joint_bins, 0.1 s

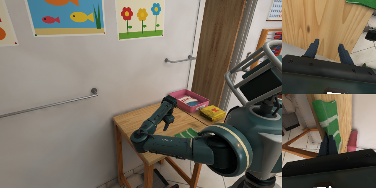R joints 50 29 -113 129 -24 -108 14, 350 -85 15, 90 -2 -44, 44 0 90, 4. L joints 73 35 -70 109 66 -98 -23, 476 121 137, 26 -1 -97, -97 2 -26, 56. Torso joints 412. Base. Camera -155 694 762, 76 -49 -43, -54 -84 1

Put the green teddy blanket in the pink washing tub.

129 129 131 131 133 128 126 12 128 128 128 128 128 128 128 129 128 128 128 128
